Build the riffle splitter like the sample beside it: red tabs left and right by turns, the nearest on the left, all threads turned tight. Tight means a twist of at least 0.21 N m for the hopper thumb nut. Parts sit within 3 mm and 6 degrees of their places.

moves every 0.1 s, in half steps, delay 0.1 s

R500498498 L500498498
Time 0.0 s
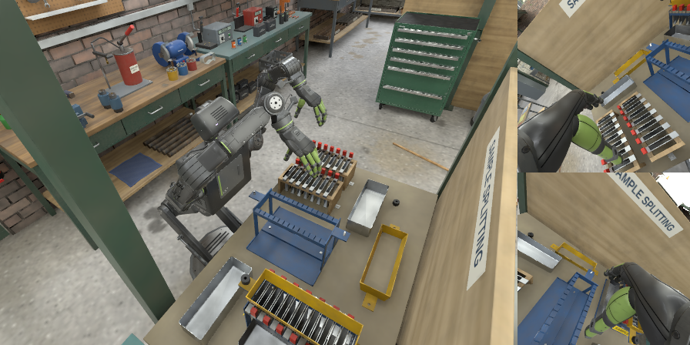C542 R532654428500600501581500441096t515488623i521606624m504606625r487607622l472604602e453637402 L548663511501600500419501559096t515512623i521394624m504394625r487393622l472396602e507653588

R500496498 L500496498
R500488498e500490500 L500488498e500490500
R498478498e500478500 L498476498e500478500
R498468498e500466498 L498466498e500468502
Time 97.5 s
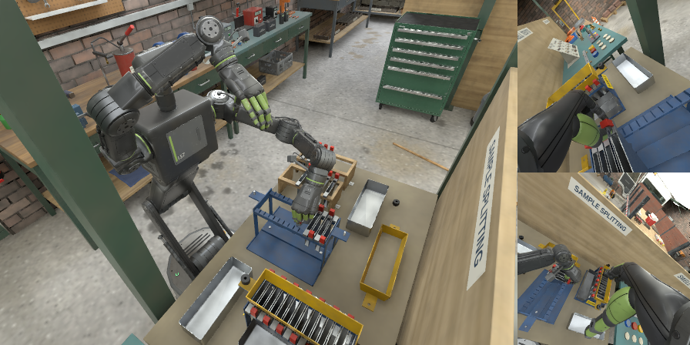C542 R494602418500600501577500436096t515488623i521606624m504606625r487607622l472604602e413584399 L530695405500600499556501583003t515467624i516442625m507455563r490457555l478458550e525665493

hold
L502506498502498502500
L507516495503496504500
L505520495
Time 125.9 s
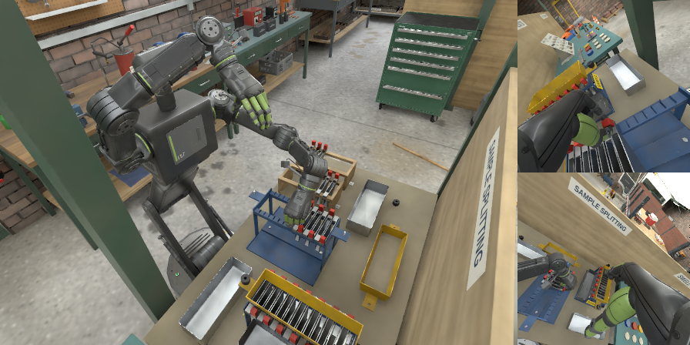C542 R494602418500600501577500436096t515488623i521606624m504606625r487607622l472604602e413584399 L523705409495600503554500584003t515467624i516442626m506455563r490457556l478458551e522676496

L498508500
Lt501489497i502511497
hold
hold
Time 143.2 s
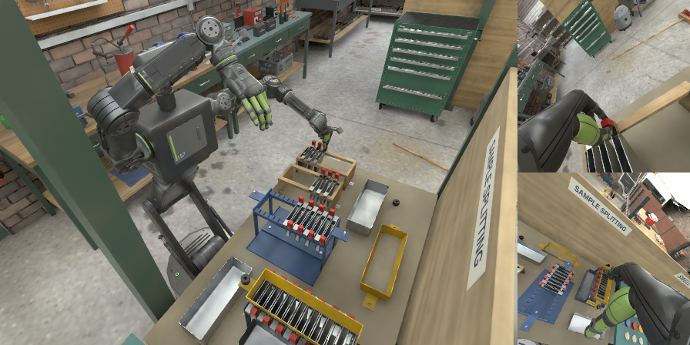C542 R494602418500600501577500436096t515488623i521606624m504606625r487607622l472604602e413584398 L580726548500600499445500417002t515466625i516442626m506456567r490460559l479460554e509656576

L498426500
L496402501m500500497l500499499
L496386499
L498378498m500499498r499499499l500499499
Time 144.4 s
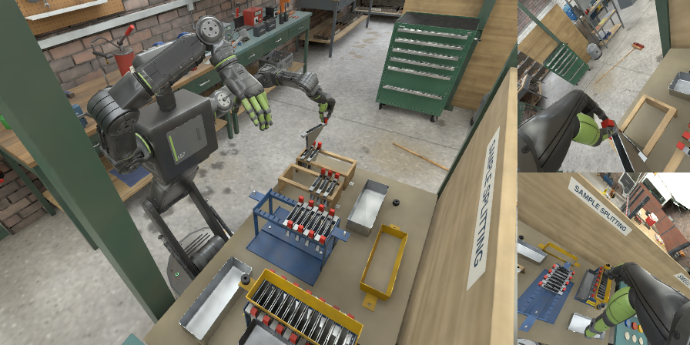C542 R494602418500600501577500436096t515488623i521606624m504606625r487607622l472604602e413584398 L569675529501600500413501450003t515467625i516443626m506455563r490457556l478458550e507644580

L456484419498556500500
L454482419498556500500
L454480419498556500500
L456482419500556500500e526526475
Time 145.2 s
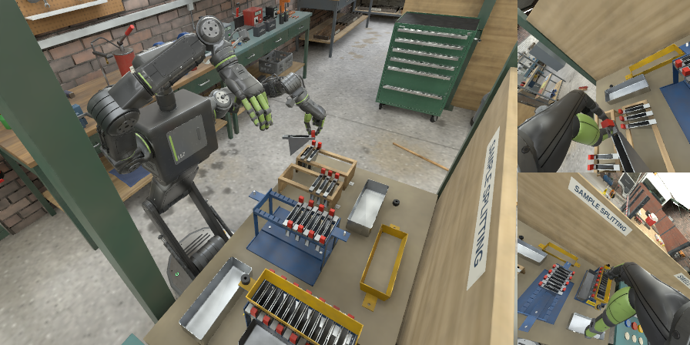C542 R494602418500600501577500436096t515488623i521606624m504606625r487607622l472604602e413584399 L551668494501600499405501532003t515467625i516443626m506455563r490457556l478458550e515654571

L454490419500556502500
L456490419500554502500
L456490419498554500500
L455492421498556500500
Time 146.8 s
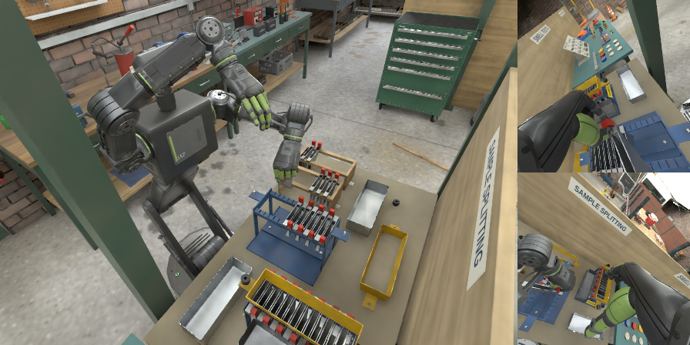C542 R494602418500600501577500436096t515488623i521606624m504606625r487607622l472604602e413584399 L514667423500600500544500590003t516467625i516443626m506455563r490457556l478458550e528665503

L486596470500520498500
L496596489500508500500
L500580498
L502556502
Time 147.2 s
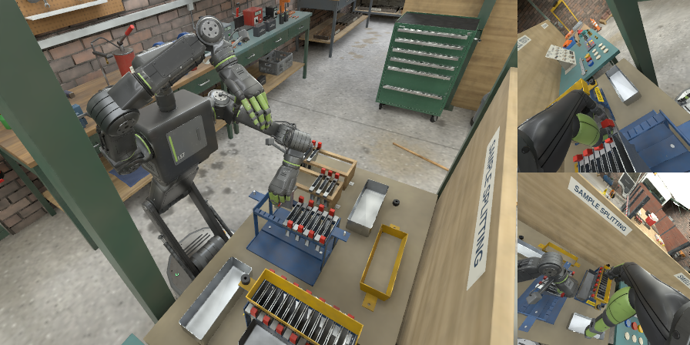C542 R494602418500600501577500436096t515488623i521606624m504606625r487607622l472604602e413584399 L512688417500600500555500583003t516467625i516443626m506455563r490457556l478458550e524674499

L500534502
L500518500
L498508500
hold
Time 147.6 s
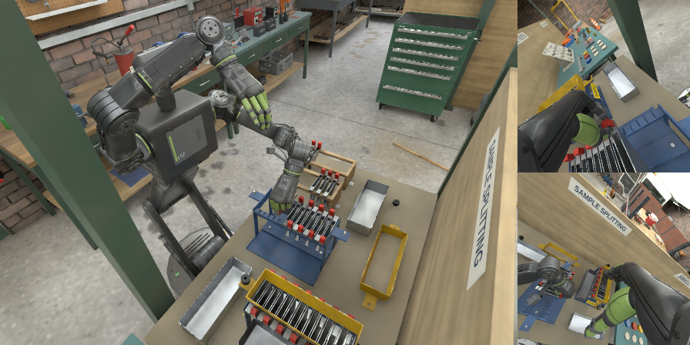C542 R494602418500600501577500436096t515488623i521606624m504606625r487607622l472604602e413584399 L513695416500600499555501583003t516467625i516443626m506455563r490457556l478458550e523679502

hold
hold
hold
L503506495502502502500
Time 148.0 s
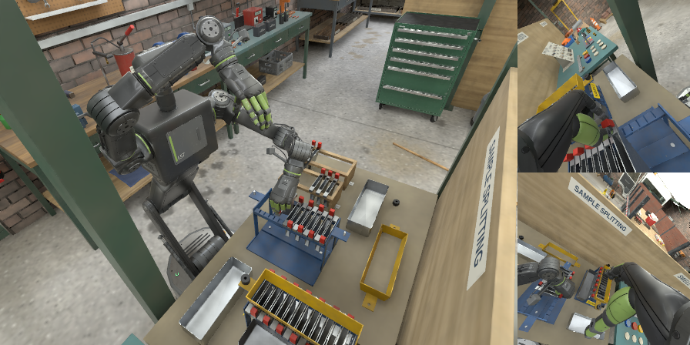C542 R494602418500600501577500436096t515488623i521606624m504606625r487607622l472604602e413584399 L512695417500600499555500583003t516467625i516443626m506455563r490457556l478458550e523680502

L509516492
L505520495502500502500
L500518498
L498510500
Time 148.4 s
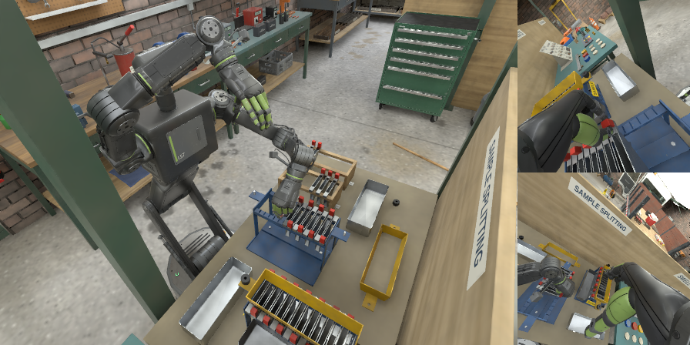C542 R494602418500600501577500436096t515488623i521606624m504606625r487607622l472604602e413584399 L514699415498600501556500583003t516467625i516443626m506455563r490457556l478458550e522680501

hold
hold
hold
hold
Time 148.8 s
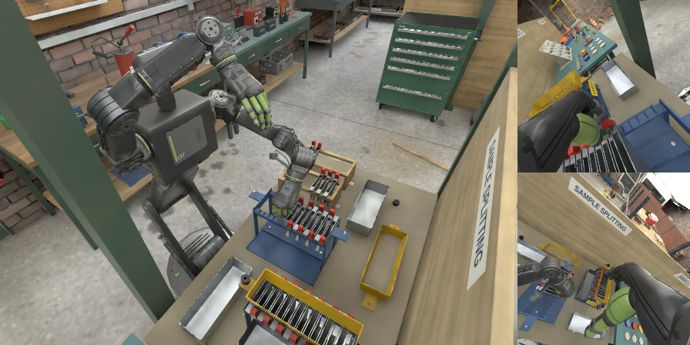C542 R494602418500600501577500436096t515488623i521606624m504606625r487607622l472604602e413584399 L514700416499600501556500583003t516467625i516443626m506455563r490457556l478458550e522681501

hold
hold
L496498501
hold
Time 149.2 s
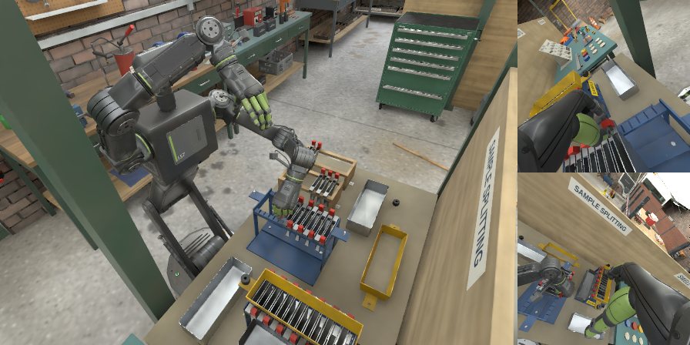C542 R494602418500600501577500436096t515488623i521606624m504606625r487607622l472604602e413584399 L514700415499600501556500583003t516467625i516443626m506455563r490457556l478458550e522681501

hold
hold
hold
hold
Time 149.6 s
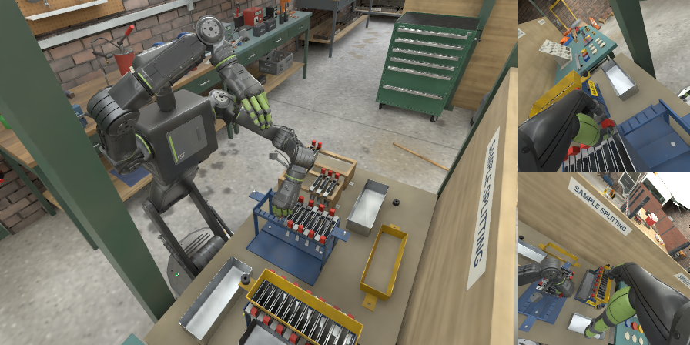C542 R494602418500600501577500436096t515488623i521606624m504606625r487607622l472604602e413584399 L514700415499600501556500583003t516467625i516443626m506455563r490457556l478458550e522681501

hold
L498504500
L498512500500502500500
L498516500
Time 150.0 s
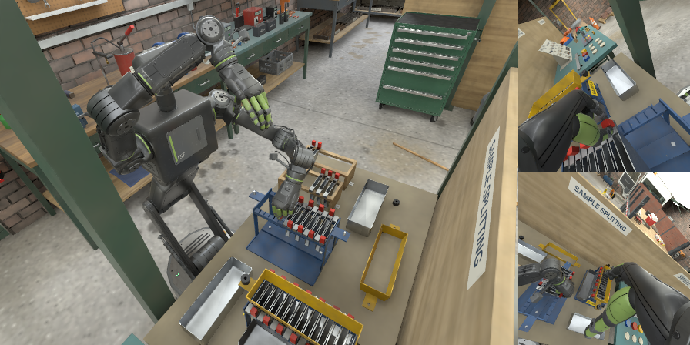C542 R494602418500600501577500436096t515488623i521606624m504606625r487607622l472604602e413584399 L514701415498600501556500583003t516467625i516443626m506455563r490457556l478458550e522681501

L498514500
L498514500
L498516500t500487496
L498512500
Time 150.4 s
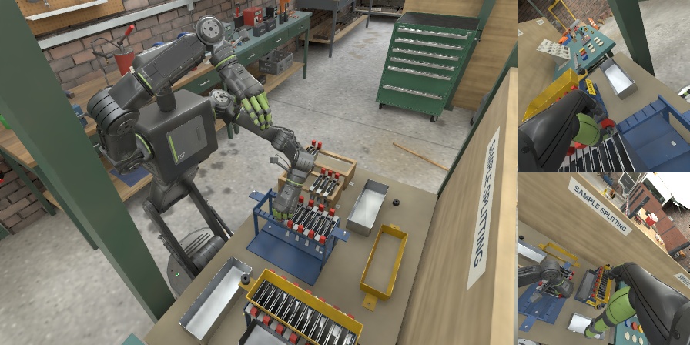C542 R494602418500600501577500436096t515488623i521606624m504606625r487607622l472604602e413584399 L514705415498600501556500583003t516467625i516443626m506455563r490457556l478458550e521683502

L498508500
hold
hold
hold
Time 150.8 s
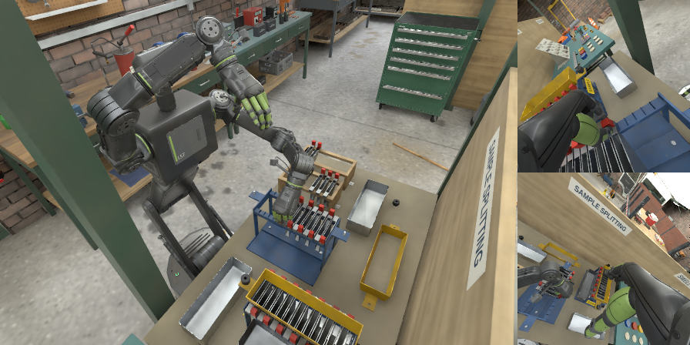C542 R494602418500600501577500436096t515488623i521606624m504606625r487607622l472604602e413584399 L514707415498600501556500583003t515466624i516442626m506455563r490457556l478458550e520684502

Lt500494498i501505498
L498498500t501500500i500501500
Lt500502500i500498500
L498494500t500504500i500496500
L498470500t499509500i499490499m500500502r500501502l500501501
L501446506m500500504r500504504l501502505
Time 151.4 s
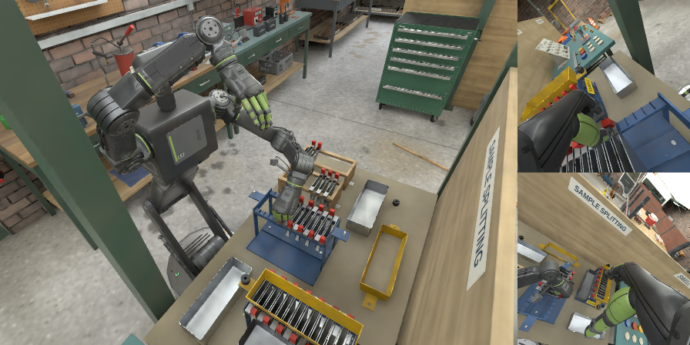C542 R494602418500600501577500436096t515488623i521606624m504606625r487607622l472604602e413584399 L514706415498600501556500583007t516469625i516439626m506455563r490457556l478458550e521684502

L516438530t500503500i499494500m500501504r500501505l500502504
L533444557i500499500m500501507r500501503l501502506
L550470582498500500500r500500506
L562496600m500499504l501501504
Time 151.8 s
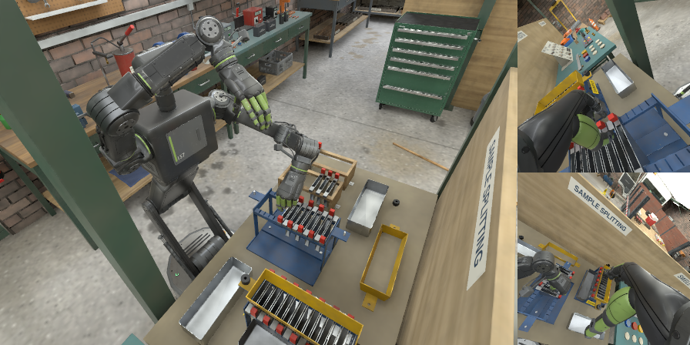C542 R494602418500600501577500436096t515488623i521606624m504606625r487607622l472604602e413584399 L520694424499600500556500583015t515474625i515431626m506456569r490459561l478461556e524679506

L565510606500500500500m500500502
L565510606m500500502r500500502
L564508604l500500501
L564508604500500498500m500500502e497482582
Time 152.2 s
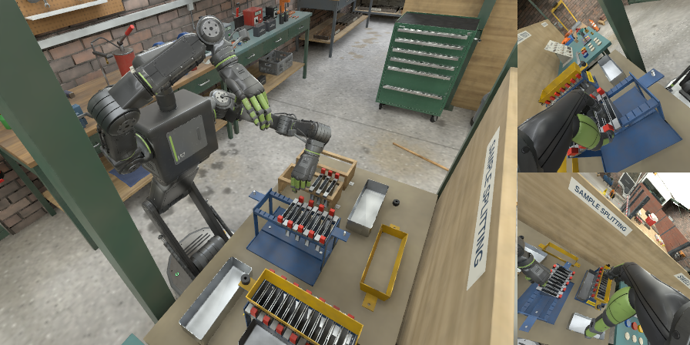C542 R494602419500600501577500436096t515488623i521606624m504606625r487607622l472604602e413584399 L534696447499600500556501583015t515474625i515432625m506456573r490460565l479461559e525679525

L564510604
L564510604
L564508604
L564508604
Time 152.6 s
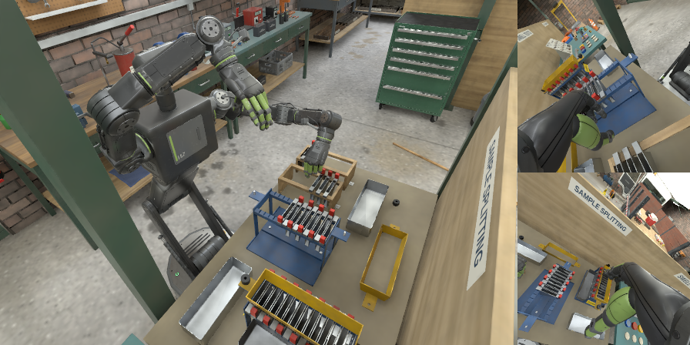C542 R494602419500600501577500436096t515488623i521606624m504606625r487607622l472604602e413584399 L549699470500600499556501583015t515474625i515432625m507456574r490460566l479461560e524675543

L564508604502498498500
L562512600
L556536591
L545562575500500498500
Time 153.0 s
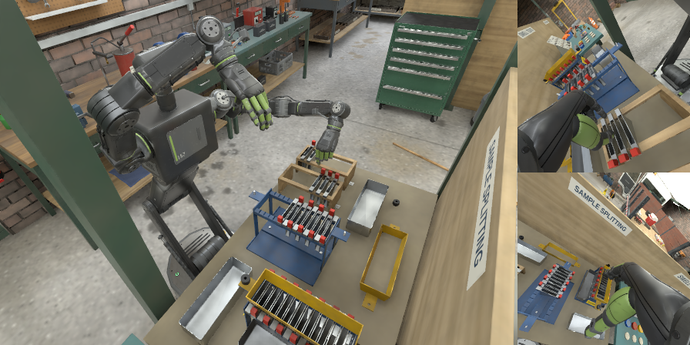C542 R494602418500600501577500436096t515488623i521606624m504606625r487607622l472604602e413584399 L564702493500600499556501583015t515474625i515432625m507456574r490460566l479461560e522671552

L525580544
L507586515
L498572500
L498548500
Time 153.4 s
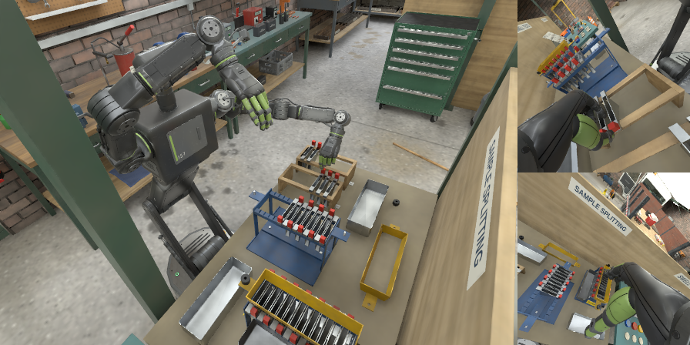C542 R494602418500600501577500436096t515488623i521606624m504606625r487607622l472604602e413584398 L569720501500600499556501583015t515474625i515432625m507456574r490460566l479461560e520675553

L498526498
L496514499
hold
hold
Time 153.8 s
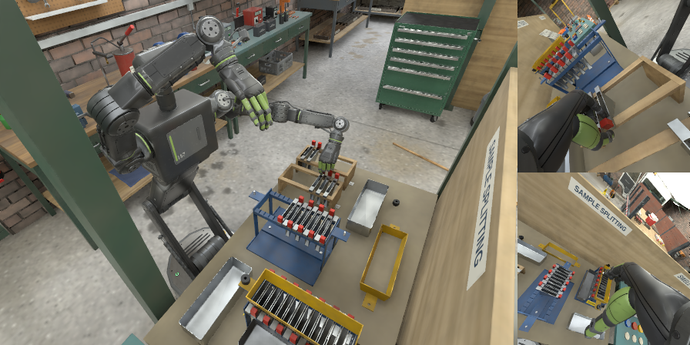C542 R494602418500600501577500436096t515488623i521606624m504606625r487607622l472604602e413584398 L569726501501600499556500583015t515474625i515432625m507456574r490460566l479461560e519678552

hold
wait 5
Lt500495500i500505500
hold
Lt500495500i500505500
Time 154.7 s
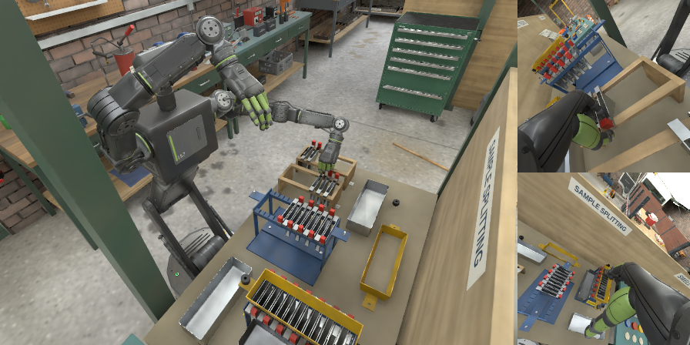C542 R494602418500600501577500436096t515488623i521606624m504606625r487607622l472604602e413584398 L569726501501600499556500583012t515472625i515434626m507456574r490460566l479461560e519678552

Lt500495500i501506500
Lt500495500
Lt500495500i501506500
Lt500499500i500503500
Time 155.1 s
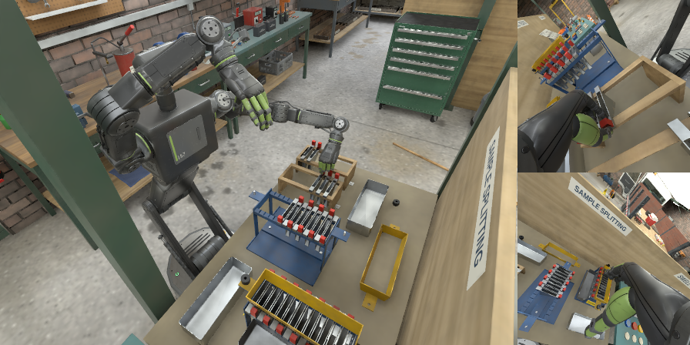C542 R494602418500600501577500436096t515488623i521606624m504606625r487607622l472604602e413584398 L569726501501600499556500583004t515467625i516440626m507456574r490460566l479461560e519678552

Lt500495498i500505498m500500499l500500499
Lt500491497i501509497m500500497r500500497l501500498
Lt501489496i502510496l501500497
Lt501489497i502510497m500500497r500500497
Lm500500497r500500497l501500497
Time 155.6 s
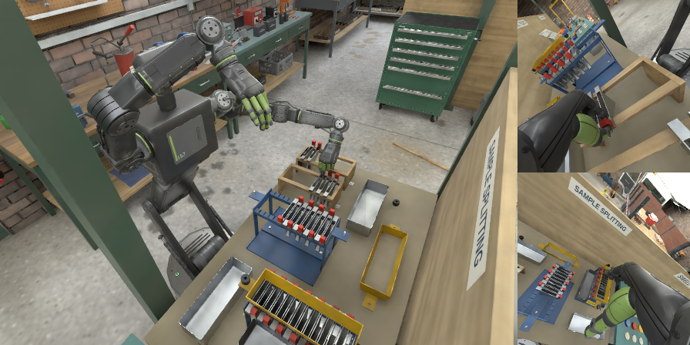C542 R494602418500600501577500436096t515488623i521606624m504606625r487607622l472604602e413584398 L569726501501600499556500583002t515466624i516441625m507456572r490460563l479461557e519678552

Lm500500497r500500497
Lm500500497l501499498
Lm500500497r500500497l500500498
L498482498
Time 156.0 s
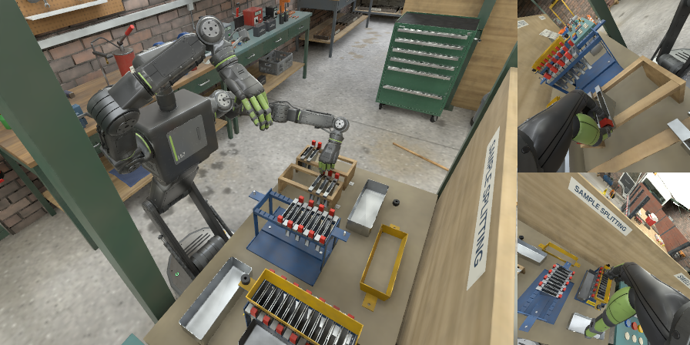C542 R494602418500600501577500436096t515488623i521606624m504606625r487607622l472604602e413584398 L569726501501600499556500583002t515465624i516441626m507456568r490460560l480461555e519678552

L498458498m500500497r500499497l500500498
L496430501e510472508
L496408501i501511496m500500497l500499499e512464508
L496390501
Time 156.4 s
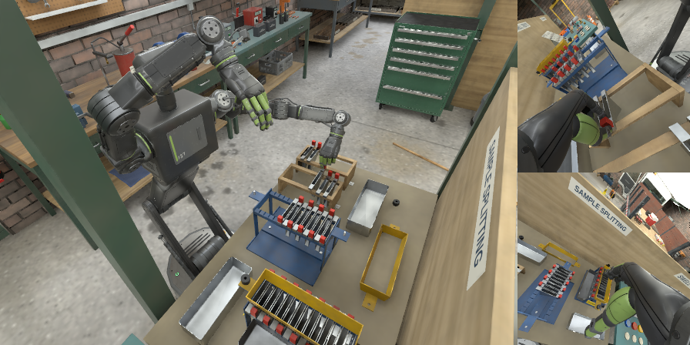C542 R494602418500600501577500436096t515488623i521606624m504606625r487607622l472604602e413584398 L569716501501600499556500583001t515465624i516440626m507456565r491459558l479461552e520674554

L496382499m500499498r499499499l500499499
L493382495
L488382488e518454488
L472396469e514446497
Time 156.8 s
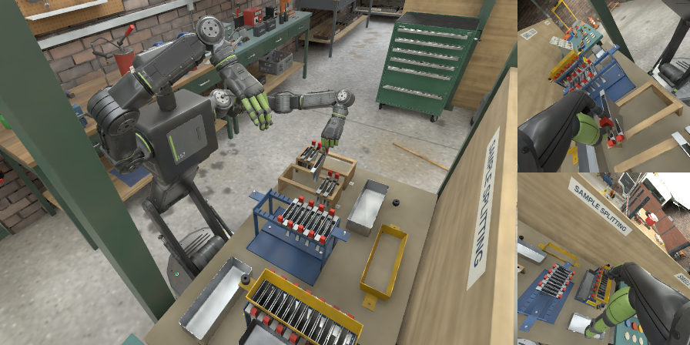C542 R494602418500600501577500436096t515488623i521606624m504606625r487607622l472604602e413584398 L568691500501600499556500583002t515465624i516440626m507455563r490458557l479460552e523667553

L451420444t502491497r500499499l500499499e507466497
L435446425
L426466412500500502500
L424474411
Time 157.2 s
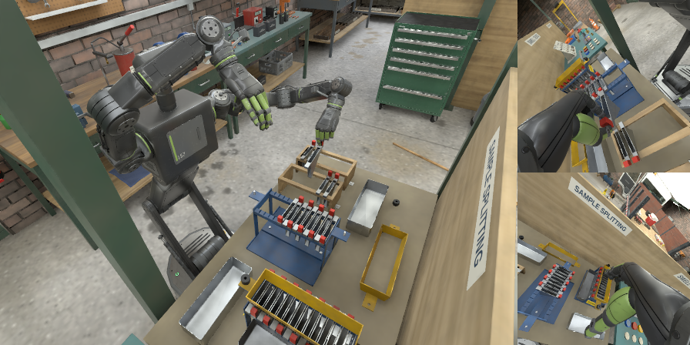C542 R494602418500600501577500436096t515488623i521606624m504606625r487607622l472604602e413584398 L557675487501600500556500583002t515465624i516440626m507455563r490458556l478459551e525659552

L422478409
L422478411
L422476411
L424478411e514500442
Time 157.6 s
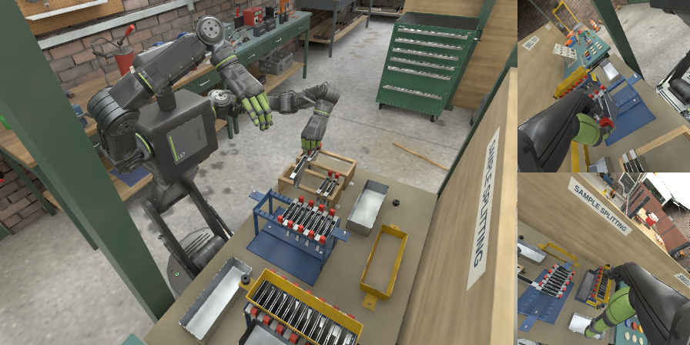C542 R494602418500600501577500436096t515488623i521606624m504606625r487607622l472604602e413584398 L541671467501600500556500583002t515465624i516440626m507455563r490457556l478459551e528661543

L424484411
L435510423
L452554442
L475582466
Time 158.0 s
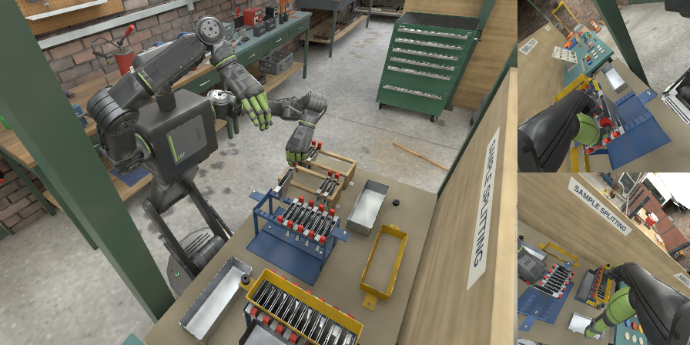C542 R494602418500600501577500436096t515488623i521606624m504606625r487607622l472604602e413584399 L526672449501600500556500583002t515465624i516440626m507455563r490457556l478459551e530662530

L491586485
L499572496
L500552500
L500532500t500492498i502512496r500499500
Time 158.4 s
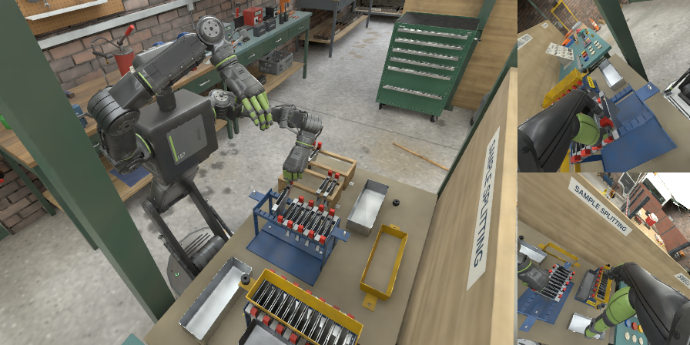C542 R494602419500600501577500436096t515488623i521606624m504606625r487607622l472604602e413584399 L525689446500600500556500583002t516465624i516440626m507455563r490457556l478459551e528671530

L498516498
L498506498
hold
hold
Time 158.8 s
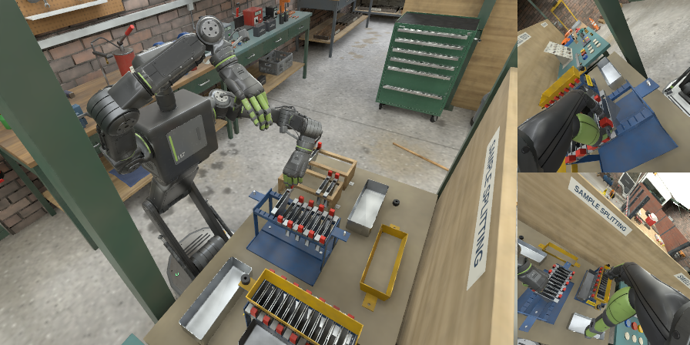C542 R494602418500600501577500436096t515488623i521606624m504606625r487607622l472604602e413584399 L525693446500600499556500583002t515465624i516441626m507455563r490457556l478459551e527673531

hold
L502506500500498500500
L506516499
L504522499
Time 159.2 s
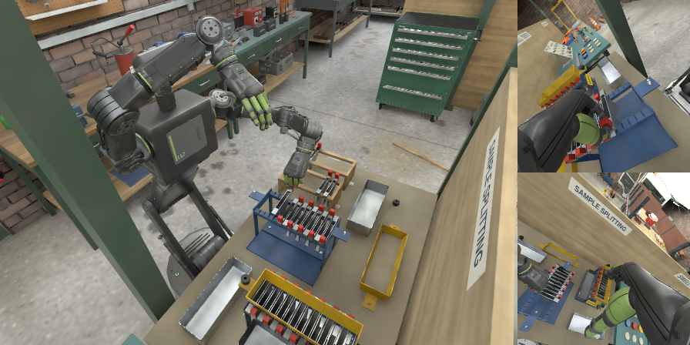C542 R494602418500600501577500436096t515488623i521606624m504606625r487607622l472604602e413584399 L526695446500600500555500584002t515465624i516441626m507455563r490457556l478459551e527674532

L500520500
hold
L498500500
hold
